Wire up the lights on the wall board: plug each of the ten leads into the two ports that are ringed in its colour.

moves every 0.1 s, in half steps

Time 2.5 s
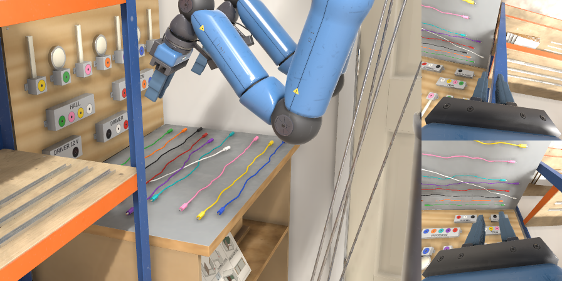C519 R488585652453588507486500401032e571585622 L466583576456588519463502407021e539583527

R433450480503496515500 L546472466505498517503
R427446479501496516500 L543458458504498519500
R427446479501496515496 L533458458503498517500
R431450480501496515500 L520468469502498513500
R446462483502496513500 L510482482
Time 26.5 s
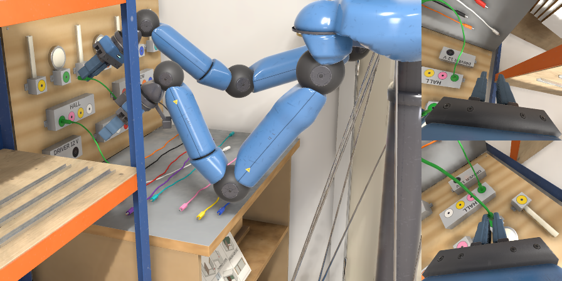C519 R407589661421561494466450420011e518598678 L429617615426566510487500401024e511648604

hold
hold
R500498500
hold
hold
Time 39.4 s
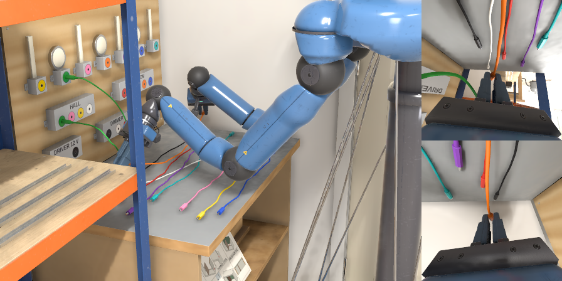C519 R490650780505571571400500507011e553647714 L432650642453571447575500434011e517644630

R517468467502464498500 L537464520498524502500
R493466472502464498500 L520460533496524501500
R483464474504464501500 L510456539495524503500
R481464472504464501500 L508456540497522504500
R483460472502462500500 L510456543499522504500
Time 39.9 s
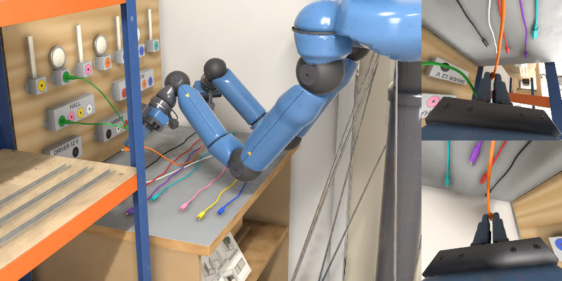C519 R489639770478569569405501469011e559651711 L439637651440568459556500417011e521646633

R483460472502462502500 L510454541499524504500
R483462472504464503500 L510454541497524504500
R483462472504464501500 L510456541497524504500
R483462472502462500500 L510456541499524504500
R483462472502462502500 L510454541499522504500
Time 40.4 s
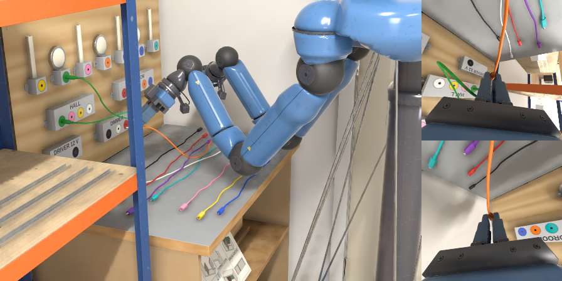C519 R484628762453567558423501437011e559651711 L442625663429565473536500407011e522644638

R484460470502464502500 L510454541499522504500
R486460471502464502500 L510456541499524504500
R485462473502464502500 L510456541499524504500
R483464472502464502500 L510456541499524504500
R481464474502464502500 L510456541499524504500
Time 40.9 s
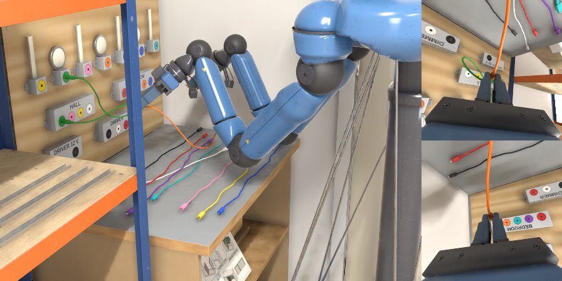C519 R480618754434564540449501414011e557649715 L445612674422562489514500401011e522640643

R477470481500470502500 L512456541499524504500
R469484494498480500500 L512456541501522504500
R460494506498488498500 L510454541501522504500
R452502517498496498500 L510456539499524504500
R449508520497500495500 L510456539501524504500
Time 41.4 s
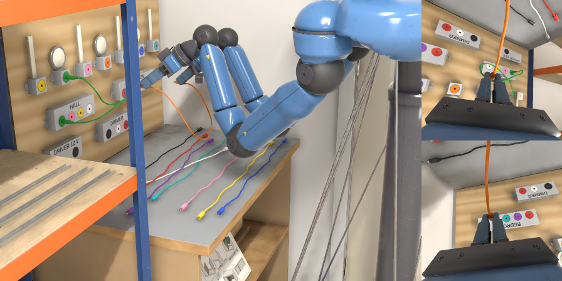C519 R469615755431566529461500408011e551644720 L448600686420559507491500400011e520635649

R449510522 L512456541501524504500
R449508522499500496500 L512454541501524504500
R449508522499500496500 L512454541501524504500
R449508520499500496500 L510456539501522504500
R453508519499500496500 L511460537501520504500
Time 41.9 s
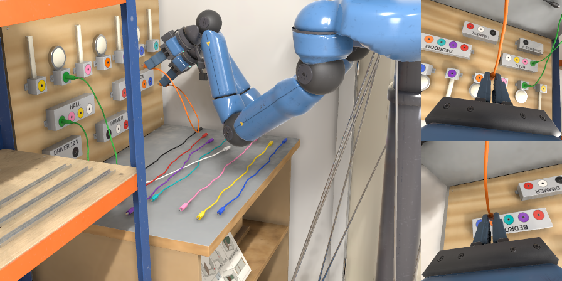C519 R454618761434570528462500408011e544636723 L451588697421556525470500405011e518628654

R462506517499500496500 L510466531502518502500
R475504511 L506476520502514502500
R487502505 L504486509
L502494502500502500500
hold
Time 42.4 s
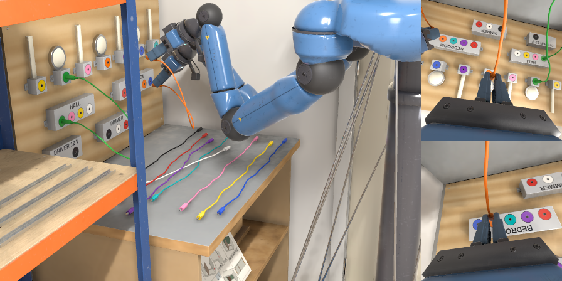C519 R449619763435571527462500408011e541632724 L452583701423555532461500408011e517624656

L500500500
hold
hold
hold
hold
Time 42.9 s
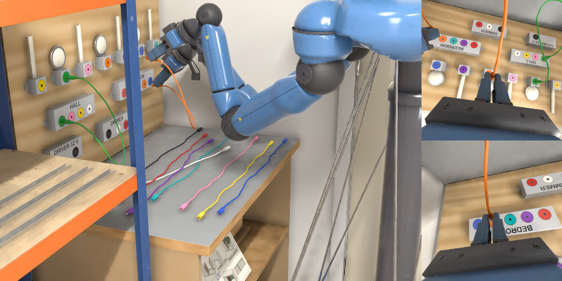C519 R449619763435571527462500408011e541632724 L452583701423555532462500408011e517624656

hold
hold
hold
hold
hold
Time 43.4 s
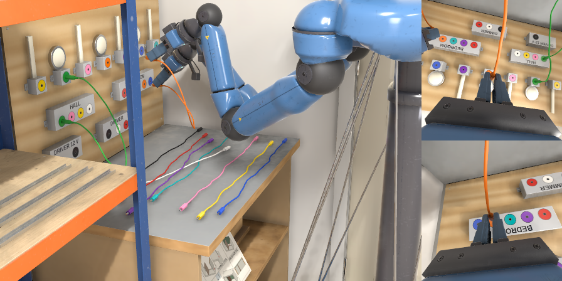C519 R449619763435571527462500408011e541632724 L452583701423555532462500408011e517624656

hold
hold
hold
hold
R498498500
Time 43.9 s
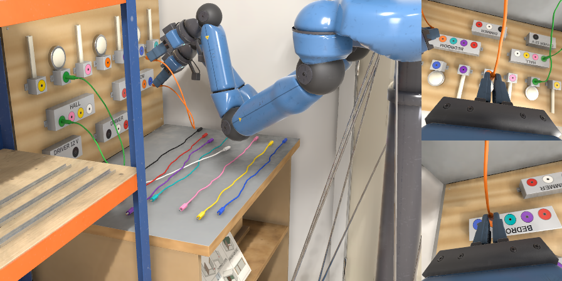C519 R449619763435571527462500408011e541632724 L452583701423555532462500408011e517624656

R491498504
R482498507
R480500508
R480498508
R482498509500502502500
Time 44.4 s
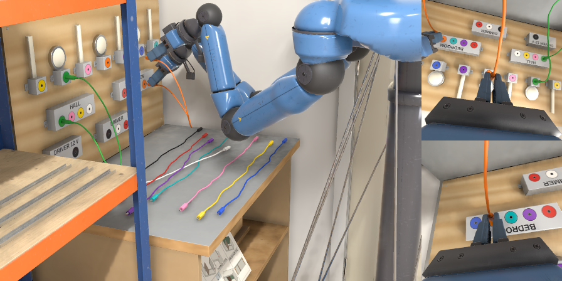C519 R444619766435571527461500408011e538629725 L452583701423555532462500408011e517624656

R482498507
R480500508500500500500
R478500510
R480500510
R482500509
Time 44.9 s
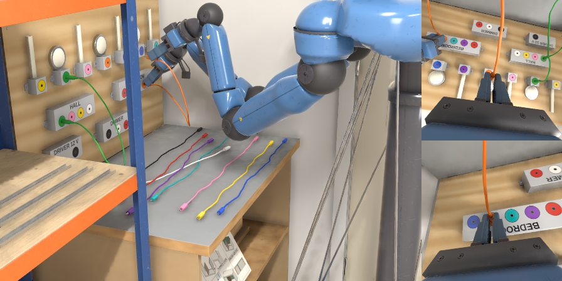C519 R441619767436572527461500408011e536626726 L453583701423555532462500408011e517624656

R484500509
hold
hold
hold
hold
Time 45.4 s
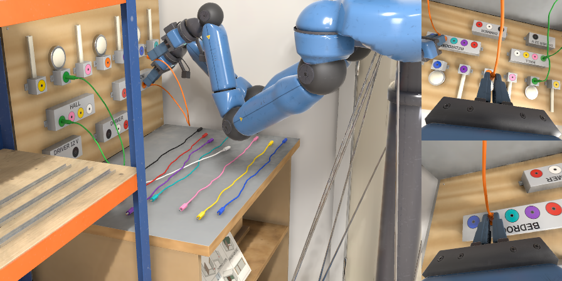C519 R441619767436572527461500408011e536625726 L453583701423555532462500408011e517624656

hold
R493500505502500502500
R500498500500500502513
R500498498
R500498498500500500500
hold
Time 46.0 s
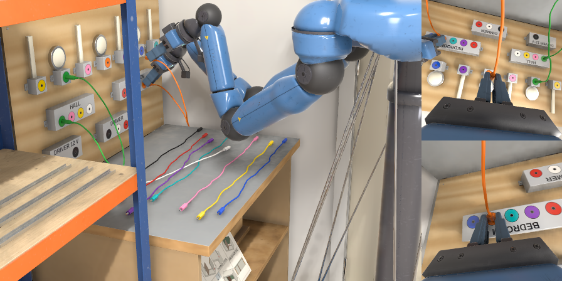C519 R441619767436573526461500408024e536626726 L452583701423555532462500408011e517624656

R502498498 L500498500
R509494498 L487500505499500496500
R518490493 L469502514496500489500
R535484487 L449504520493500482500
R553480478 L438506526492502480500
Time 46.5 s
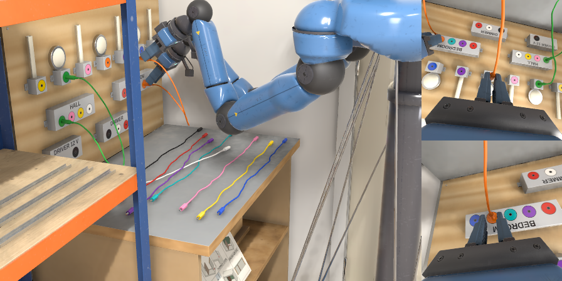C519 R445617765436572527461500408024e537628725 L445584704427562530462500408011e512618657

R569482471 L440510525495502485500
R580486465 L447512522496500491500
R589490463500500500500 L453514519497500493500
R589492463502502502500 L460514518499500496500
R582496466503506507500 L469512514
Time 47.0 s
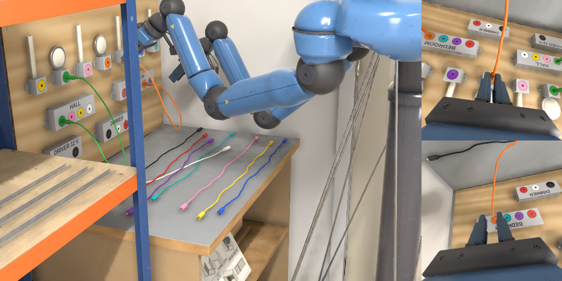C519 R467613756435571528461500408024e545638722 L431588710434570527462500408011e504608657

R571502470504510509500 L480508508500500498500
R558510477503518507500 L489502504
R544516482503526505500
R535516487505526505500
R526514491505522507500
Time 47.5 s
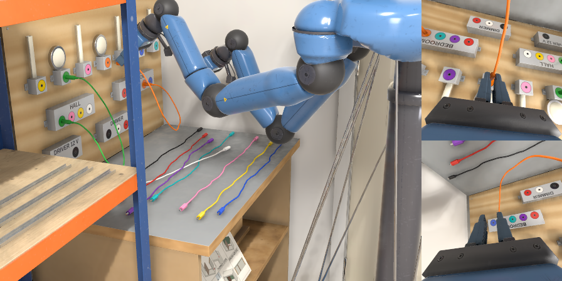C519 R482616750437565542445500417024e555648713 L427589711435571527462501408011e503607657

R517508495503514505500
R509504498502508502500
R502502498
hold
hold
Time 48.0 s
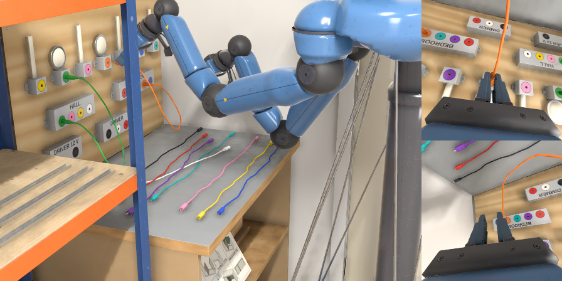C519 R485617749438563548439500421024e557650710 L428589711435571528462501408011e503607657

hold
L491498502
L482498507
L478498508498502502500
L480498508
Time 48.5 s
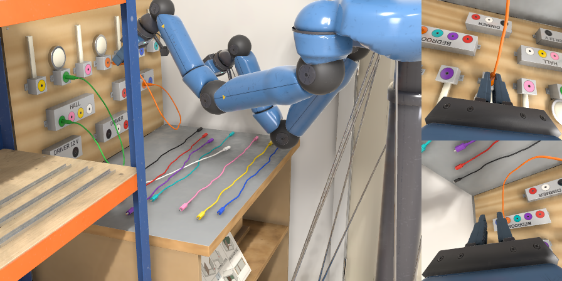C519 R485617749439563547439500421024e557650710 L424589713435571527461499408011e502604657

L482498509
L482500507
L480500506
L478498508
L476500507
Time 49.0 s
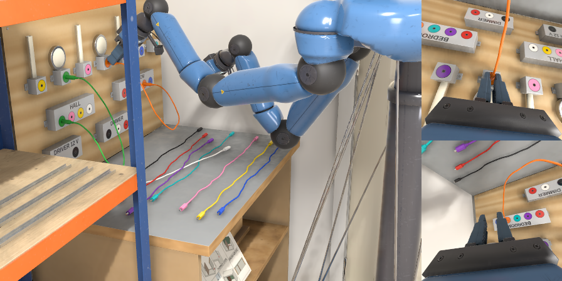C519 R485617749438563548439500421024e557650710 L420589715436572527461499408011e500600657

L476500505
L481500504
hold
hold
L491500502502500502500
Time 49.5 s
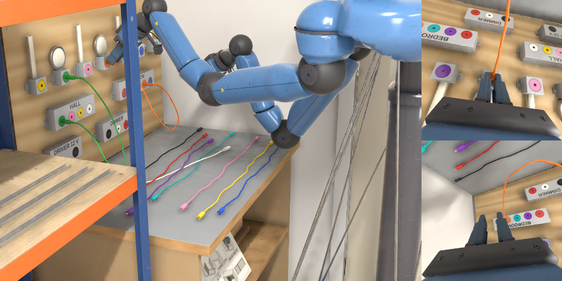C519 R485617749438563548439500421024e557650710 L420589715436572527461499408011e500599657

L500498500500500502513
L502498498
hold
R502498498 L502498498500500500500
hold
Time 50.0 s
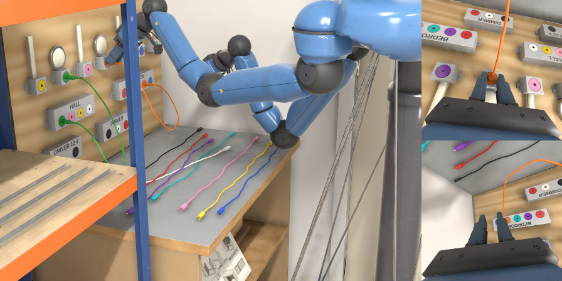C519 R485617749438563547439500421024e557650710 L420589715436572526461499408024e500599657

hold
R502502502500502500476
R504510509500506498500 L509494498502500502500
R506522520498514498500 L522486492503500505500
R513536535498524498500 L542478482504500509500
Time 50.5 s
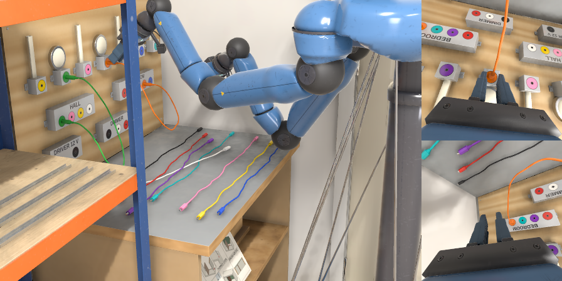C519 R486621753443564552433500426013e558651710 L423587713434570528461499408024e501601657

R519548547498532498500 L563476472505500513500
R520556551496534497500 L580478467505500515500
R520556553496536497500 L591482463505500515500
R520556553496536497500 L596488460505500513500
R520556551496536497500 L596496458506498511476
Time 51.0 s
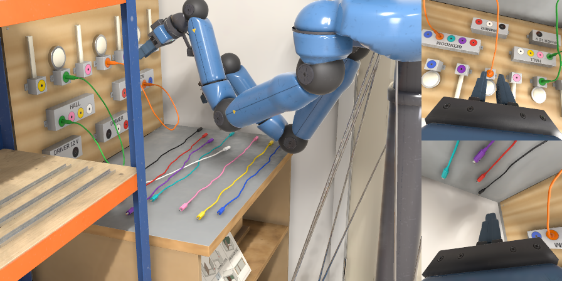C519 R491636767465567565412500453000e564654710 L447582703425558532460499408024e512618657

R520556551496536499500 L584508456502496509500
R522556553498536500500 L566522454501490504500
R522558553496538497500 L533544449500480500500
R518558551496536497500 L503566444498470500500
R511550545496536499500 L483580442499466496500
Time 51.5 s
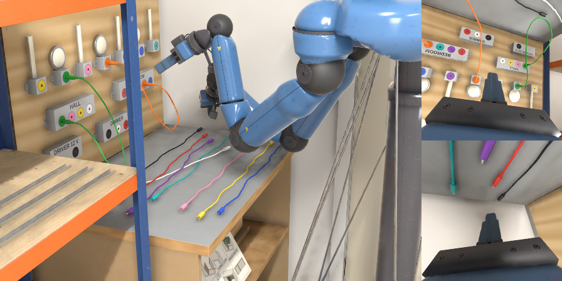C519 R496651781488570571401501483000e565654713 L458591691420556521474499403000e523632653

R503540537498536502500 L477582440500466492500
R490528529498536500500 L475582440498464489500
R477518522498534500500 L475582440498464489500
R468510516500534500500 L475582440500464488500
R467508512500534500524 L475582440500464488500
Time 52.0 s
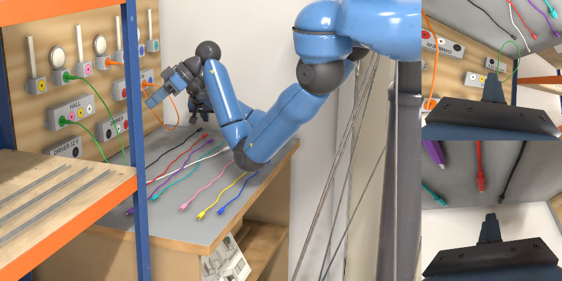C519 R492659789515571569402501521000e553646718 L450617673424564491511500401000e525643642

R467508512500534500500 L477582442502464490500
R471508512500532500500 L477582440502464490500
R478504508500524500500 L477582440504466491500
R485502503500514502500 L477582440504466493500
R494500501500506502500 L479582441501464496500
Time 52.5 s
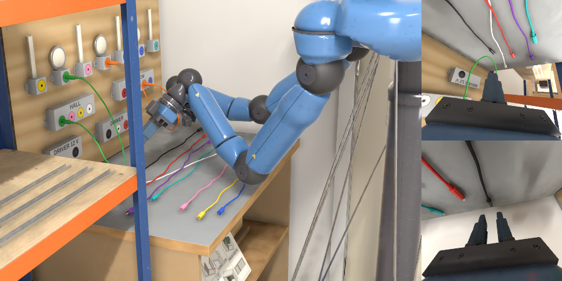C519 R485661791530571564410500543024e540633723 L443640656437571469544500410000e526649632

L479582441500464500500
L476574448500464500500
R500500500 L473562460500464500500
L467542481502464500500
L463526501500464500500
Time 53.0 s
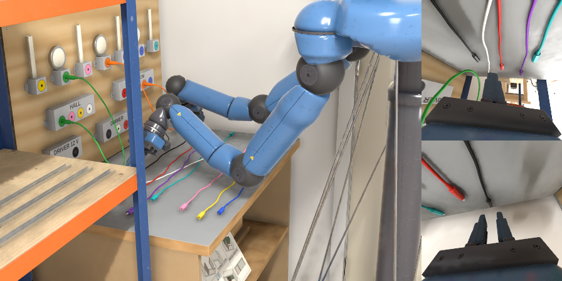C519 R485661791530571564410500543024e540632723 L437657646450571450570500429000e523649629

L461514512500462500500
L460510518502464500524
L462508517502466500500
L467506514500470500500
L478504510500480500500
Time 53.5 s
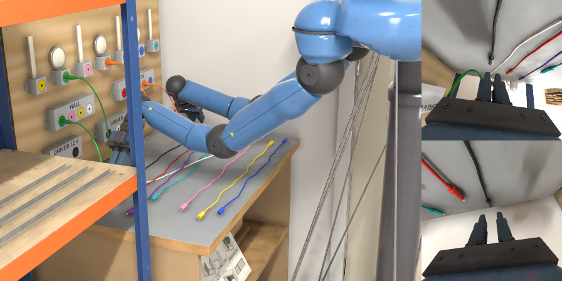C519 R485661791530571564410500543024e540632723 L425660650470570435591500458017e507631639

L489502506500488500500
hold
L500500500
hold
hold
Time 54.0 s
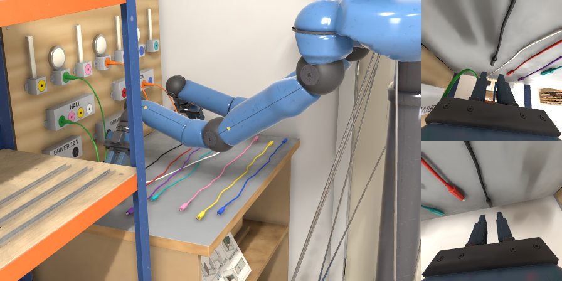C519 R485661791530571564410500543024e540632723 L424660650473570434592500461024e504627641

R501510504500498500500 L498512498502504500500
R503522507 L496524497502508500500
R505530507500498500500 L497530495500508500500
R503532505502496500500 L498530498500506500500
R502528502 L498528498
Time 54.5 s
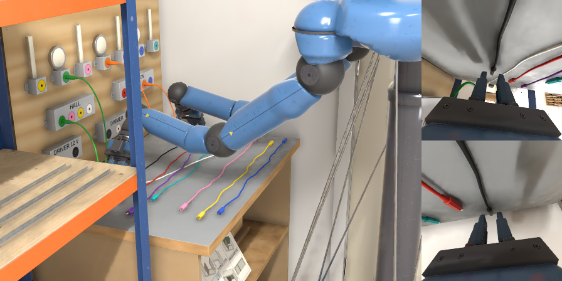C519 R486668793529570565409500540024e542634723 L424668650469571436590500456024e505630639

R500520500500500500500 L500520500
R500510500 L500512500
R502504500
R502502500 L500500500
hold
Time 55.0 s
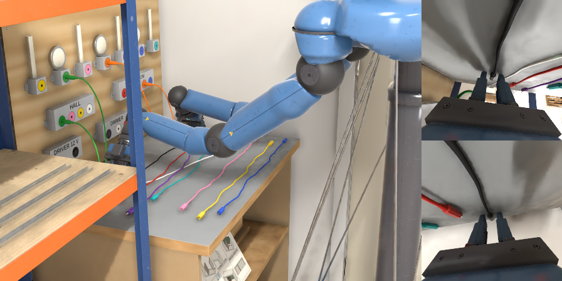C519 R486670793529570565409500541024e542634723 L423670649469571437590500456024e506630639

hold
R500500500500500500476 L500500500500500500476
hold
hold
hold
hold
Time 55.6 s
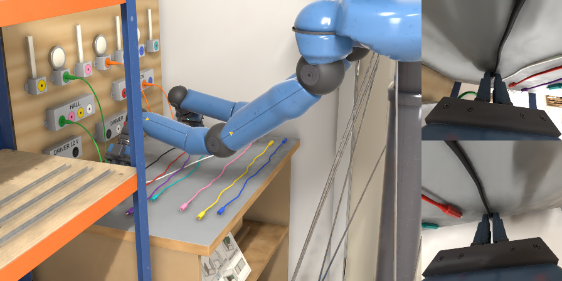C519 R486670793529570565409500541011e542634723 L423670649469571437590500456012e506630639

hold
hold
hold
R500490500 L502488500
R500478498 L502474500500502500500
R501460496500498500500 L506456501500504500500
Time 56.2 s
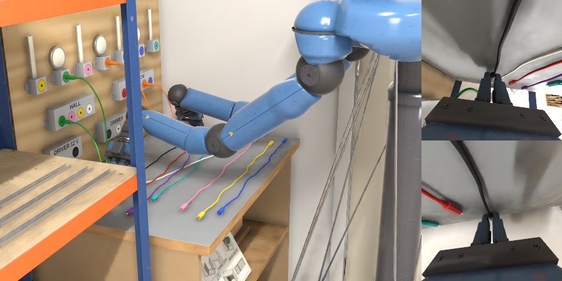C519 R486668793529571565409500541011e542634723 L423667650469571437590500456011e506631639

R506448493500494500500 L512444500500510500500
R517442489500486500500 L524442495500520500500
R525444487500478500500 L533446490500528500500
R530456482500472500500 L539458490498532500500
R533468478500470498500 L543472490498534502500
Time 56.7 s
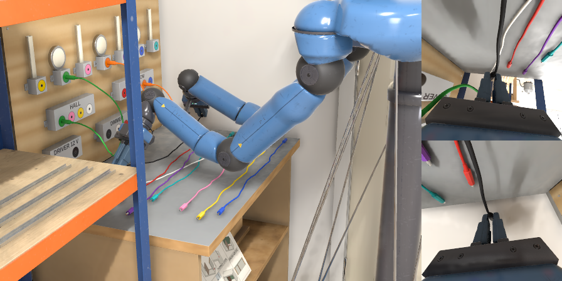C519 R491654789517571568403500525011e549642720 L430653648456571445578500438011e514641634

R533478478500472498500 L540482492500534502500
R528484481500474500500 L536488493500532500500
R519492487500482500500 L524492495498522500500
R509496494500492500500 L513494498498510500500
L504498501500504500500
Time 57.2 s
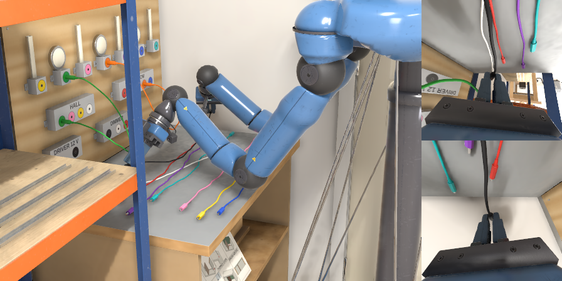C519 R497650785504571571400500505011e558649716 L438650647444571457561500421011e524650628

hold
hold
hold
hold
hold
